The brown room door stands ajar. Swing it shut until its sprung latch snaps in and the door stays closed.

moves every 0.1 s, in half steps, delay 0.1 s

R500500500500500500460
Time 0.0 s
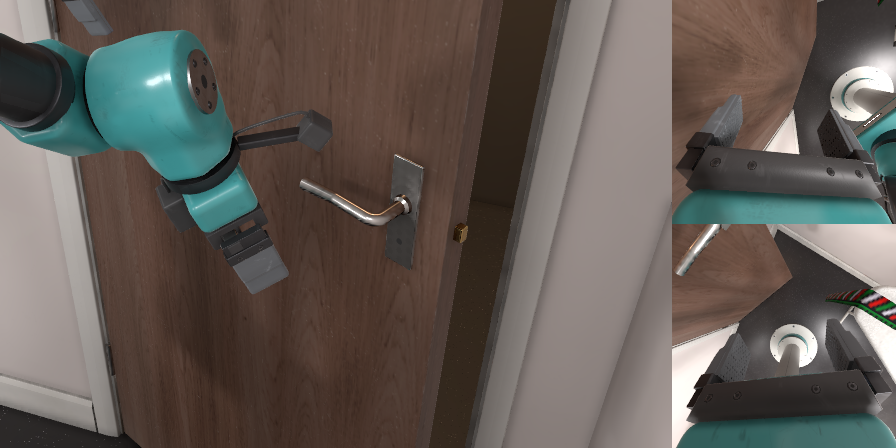C537 R486624404534591523538509408094 L444602488546589504444533424094

R503500509502504500500
R506502523506512503500
R514504543507520505500
R518506555511528506500
R518508564513532508500
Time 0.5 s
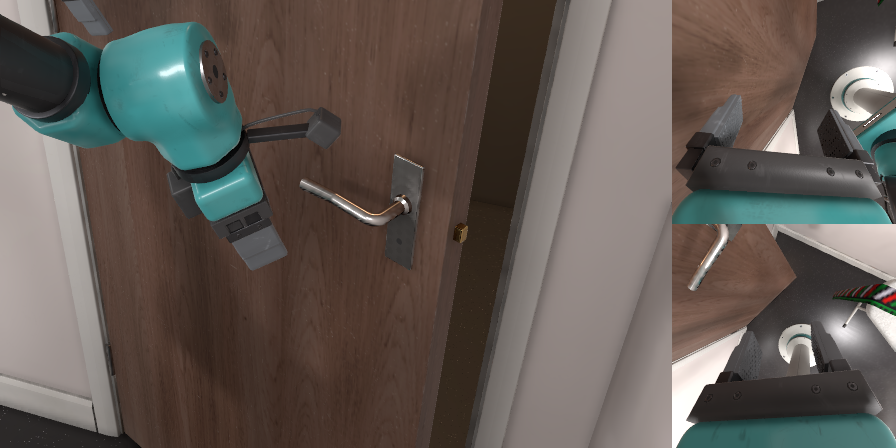C537 R488625410534591523526515405057 L444602488546589504445533423094

R519510562515532508500
R521510560515534508500
R518510553515532508500
R518512553515532508500
R518514549515534508500
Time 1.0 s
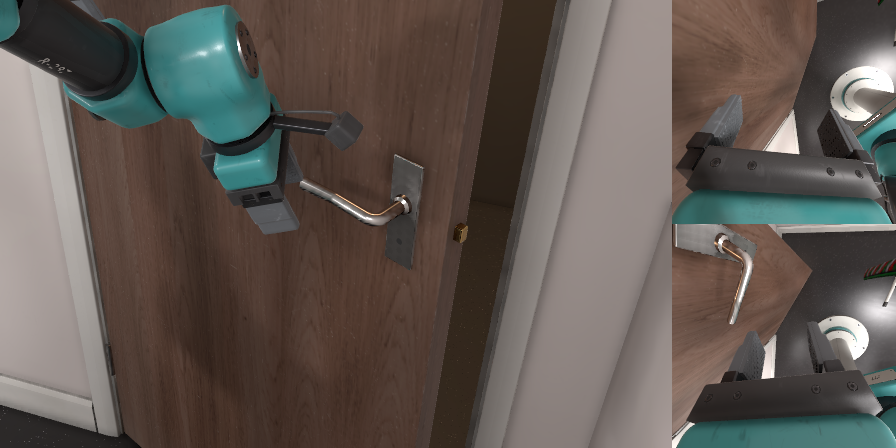C537 R493628427534591525494529404054 L444602488546589504445533424094

R517516547515532508500
R515516543515532508500
R516516541515532508500
R514516539513532508500
R515520535515532510500
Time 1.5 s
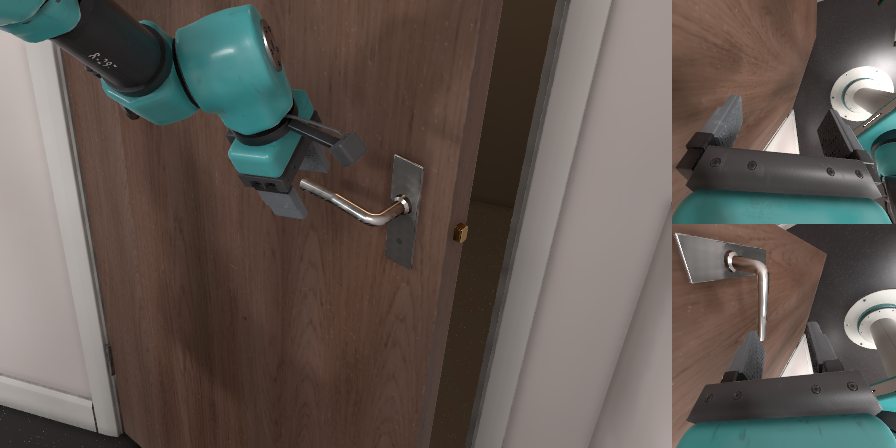C537 R497632439534590527462540416054 L444602488546589504445533423094

R515520531515532510500
R512518524513528508500
R507512517509520506500
R505506509506510503500
hold
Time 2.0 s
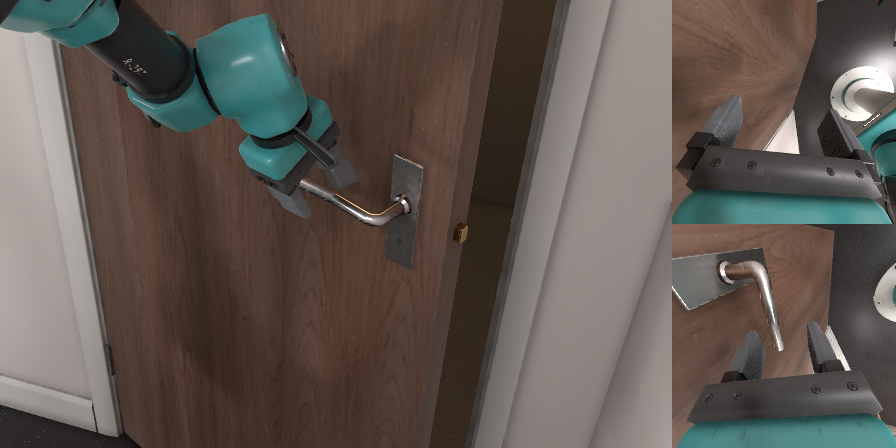C537 R500636446534590529440544433054 L444602488546589504444533423094

hold
R502502500
R513512508
R523524518500500502500
R531540523
R532550525500500500460
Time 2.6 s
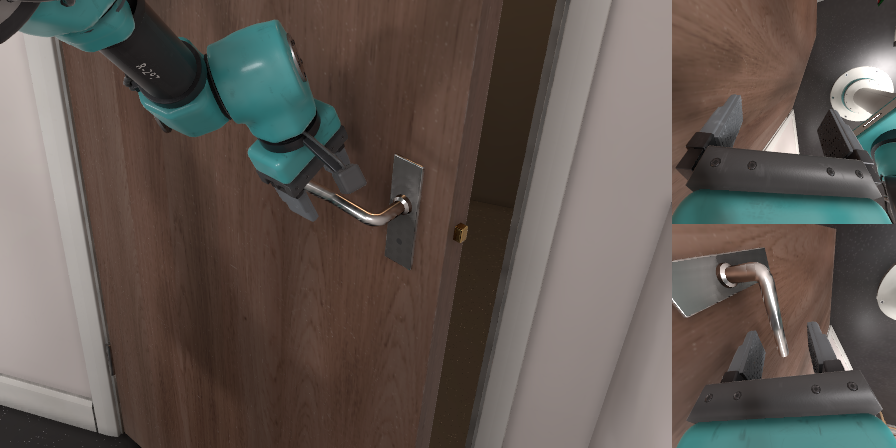C537 R502638447534590529440544433054 L444602488546589504445533423094

R523544520498500500460
R513526510500500500460
R506512503500500498460
R502504500500500500466
hold
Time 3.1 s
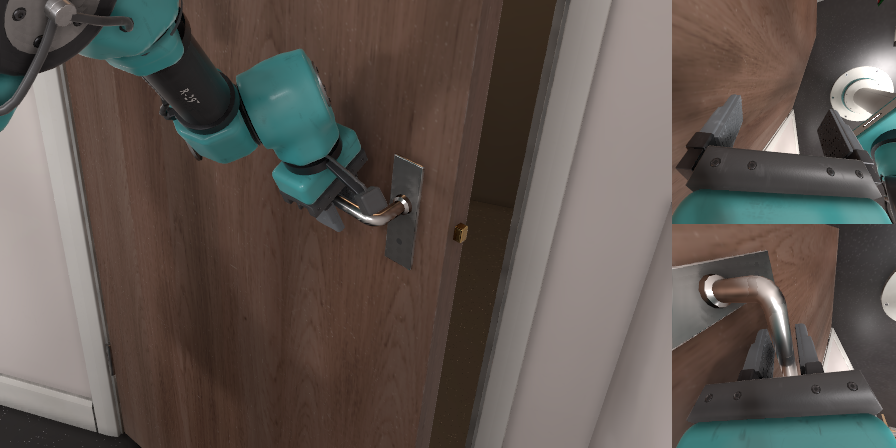C537 R509649452533590528440543433024 L444602488546589504444533424094

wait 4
R498496500
R498494500
hold
hold
R509496507495494493500
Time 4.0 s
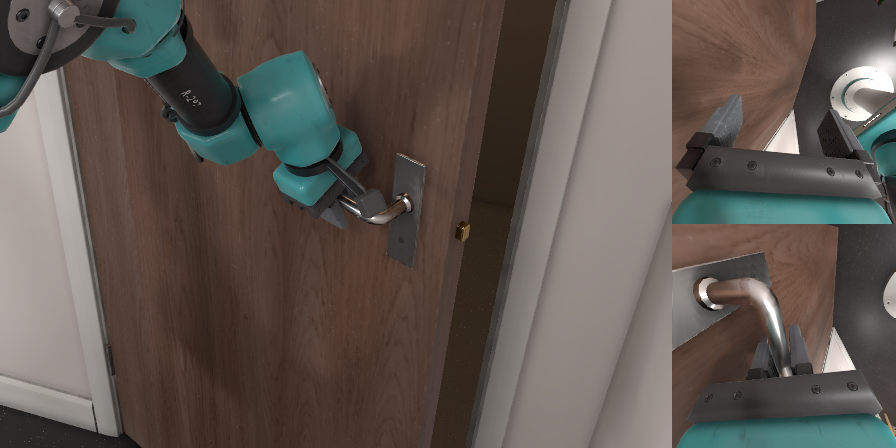C537 R509649452533590529439543434016 L444602488546589504444533423094

R521500520492492487500
R537508534487488482500
R549512546483484477500
R560514558484480473500
R563514565484478473500
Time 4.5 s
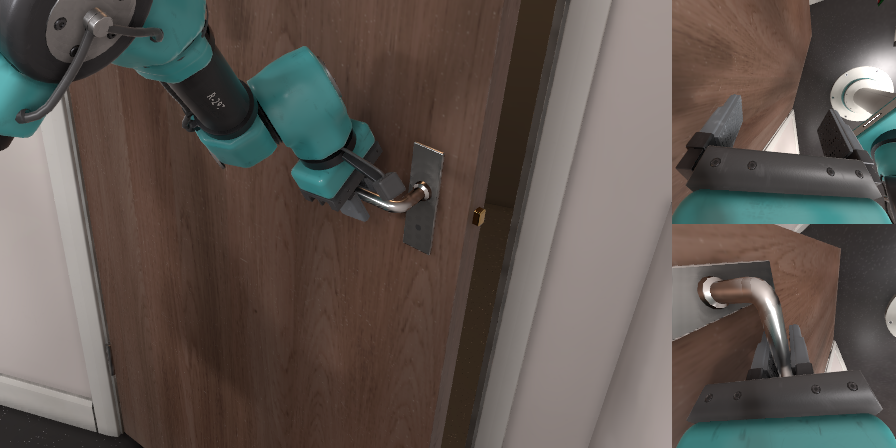C537 R517650459543587525448546428016 L444602488546589504445533423094

R562516569486478473500
R563516573488478472500
R561516572488476472500
R557514574490476474500
R553512577491476478500
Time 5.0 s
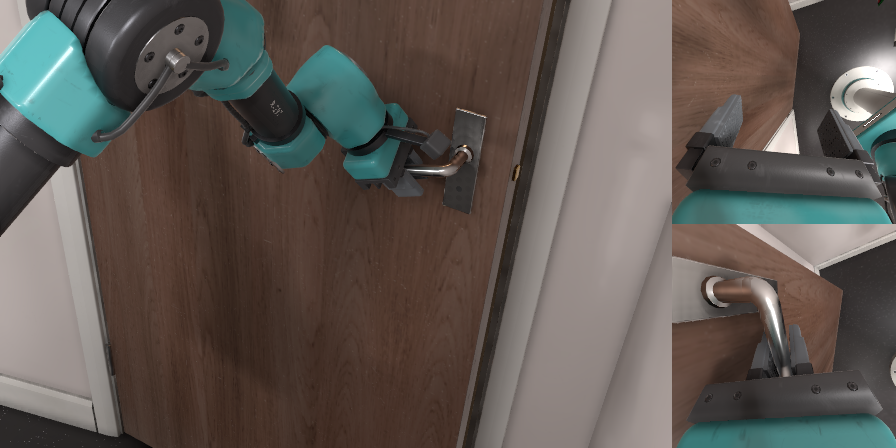C537 R535654478560577523473547416016 L444602488546589504445533423094

R548510579495476483500
R542508580500476490500
R536506579501476496500
R528504569500480498500
R520504556500484498500
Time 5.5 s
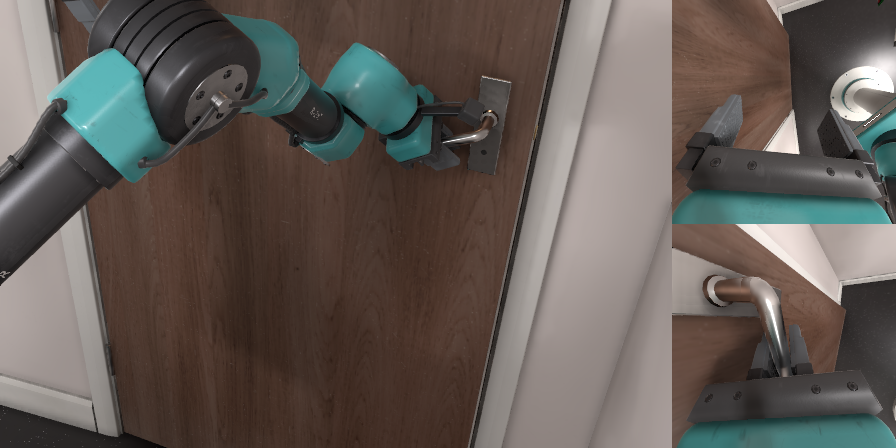C537 R548655500565569532494547412016 L444602488546589504445533423094

R512504536500488498500
R506504523500490498500
R504504515
R502504511
R502504511498494500500
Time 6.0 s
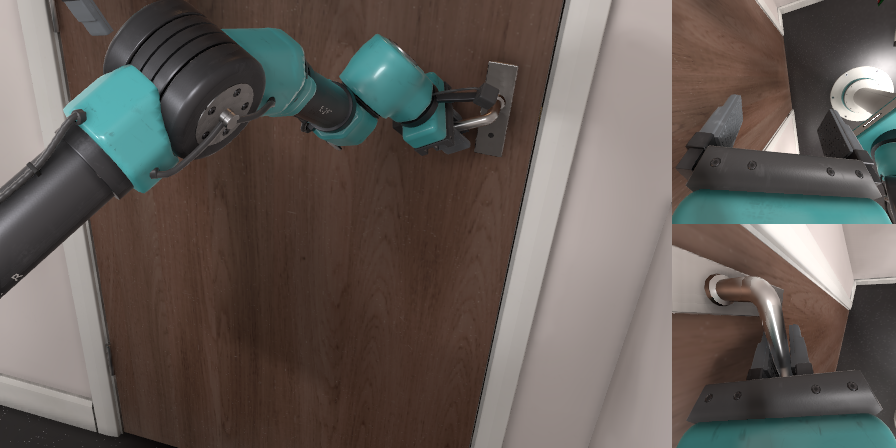C537 R552655510562568539501549413016 L444602488546589504444533423094

R502504511
R502504511
R504504513498494500500
R504504513
R504502513
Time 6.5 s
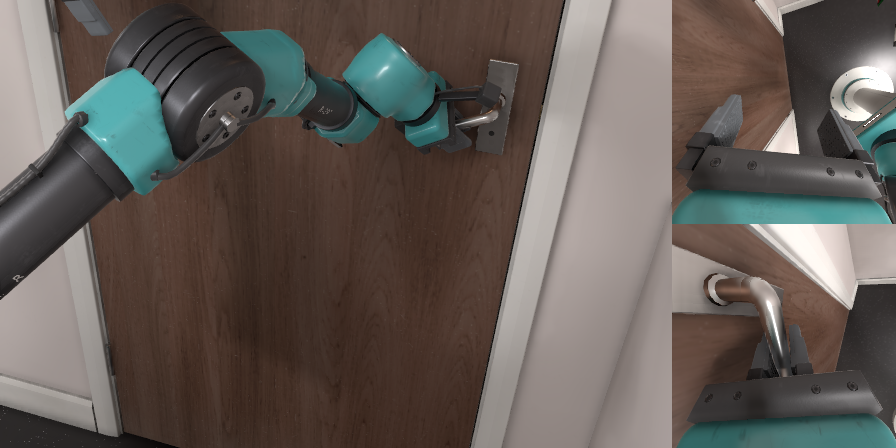C537 R552655511562568540503549413016 L444601487546589504444533424094

R504502513498498500500
L502500500
hold
R500496514500498510500
R496492515505498521500
R493488517506500525500
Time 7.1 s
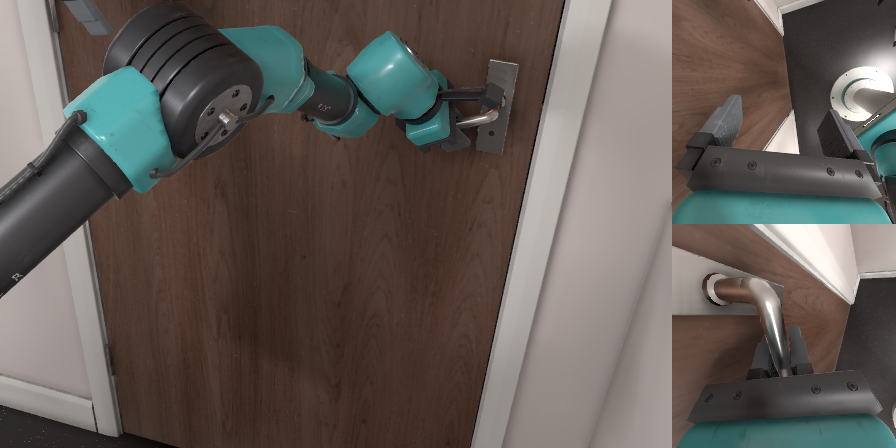C537 R552655511557571542500550414016 L444601488546589504445533423094

R493486517506500527500
R493484517506500527500 L500500502
R492482515507500530500
R490480513509500532500
R490480511507500532500 L500502500
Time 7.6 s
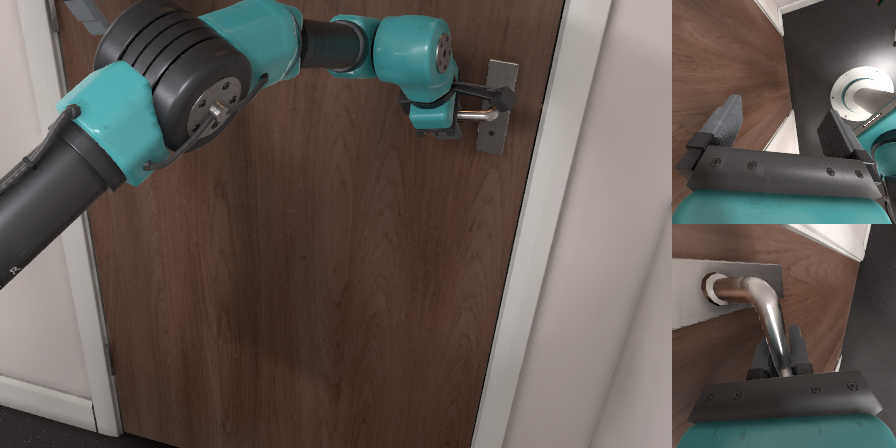C537 R548651512535580548485556418016 L444601488546589504444533423094

R489482508506498527520
R493488507503498517500 L500500500
hold
R500500500
R498496498500500500518 L500500500
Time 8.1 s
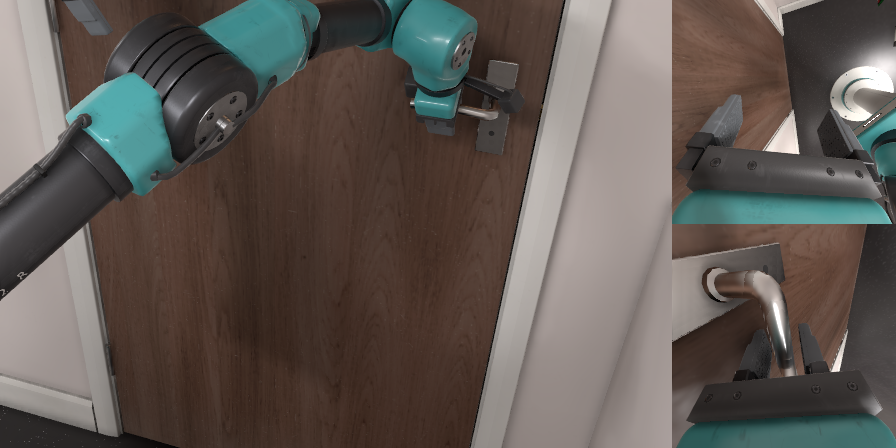C537 R546648513521583552477556420036 L444602488546589504445533423094

R496488489
R491474478500500500540
R479456456500500500540
R466444434
R458446418
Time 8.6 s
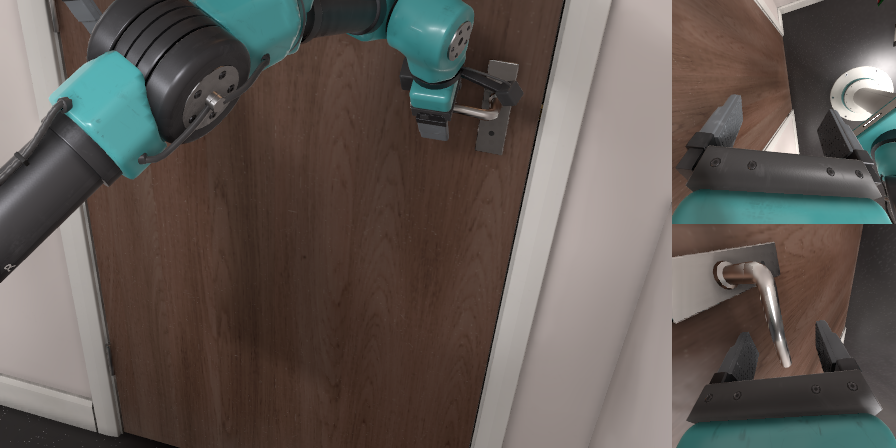C537 R543641506521583552477556421076 L444602488546589504444533423094

R453458414
R452468409
R451478413
R459486429
R473494453
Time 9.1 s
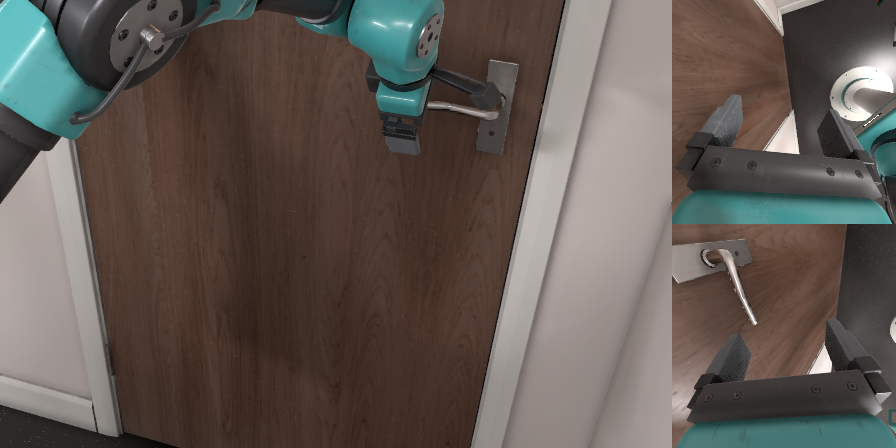C537 R530631483521582552477556421093 L444602488546589504444533423094

R488500476
R497500491
hold
hold
hold
hold
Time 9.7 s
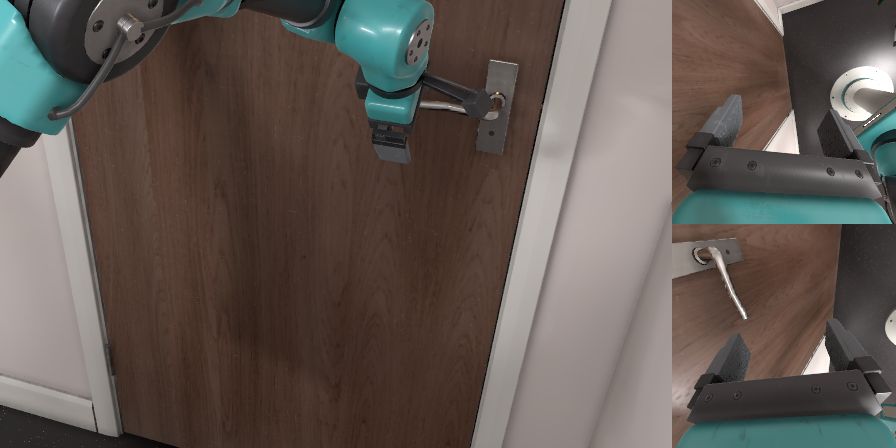C537 R528631478521583552477556420093 L444602488546589504444533423094

R500502502
R502502502
hold
hold
hold
hold
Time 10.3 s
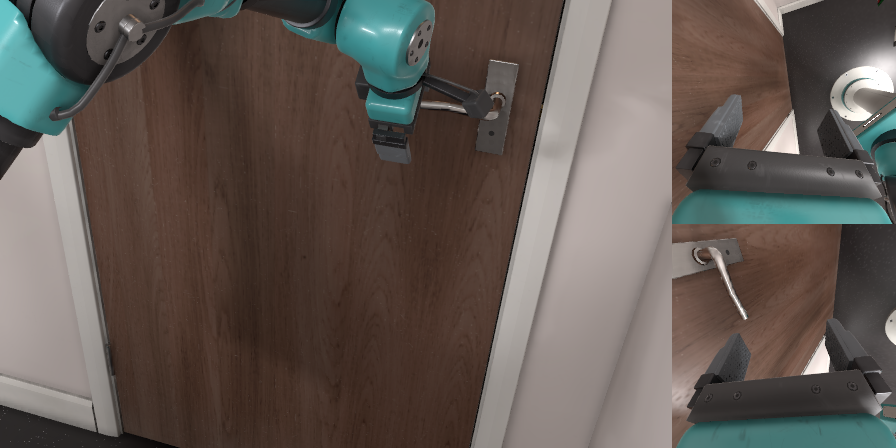C537 R528631478521583552477556420093 L444602488546589504444533423094

hold
hold
hold
hold
hold
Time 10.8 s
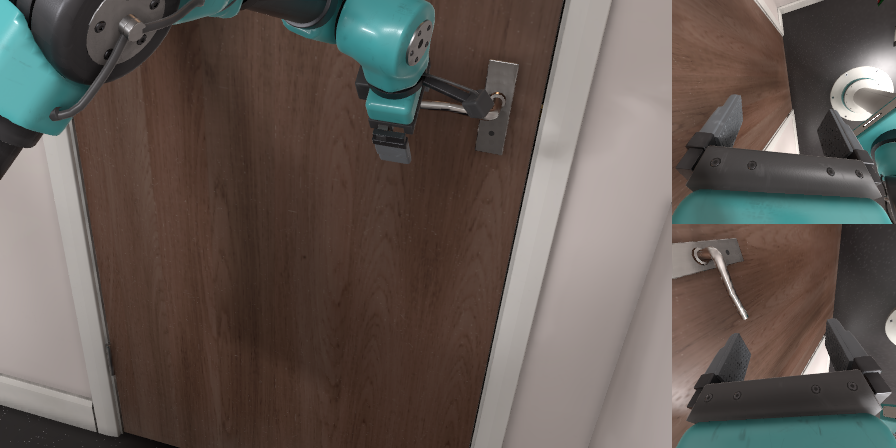C537 R528631478521583552477556420093 L444602488546589504444533423094

done
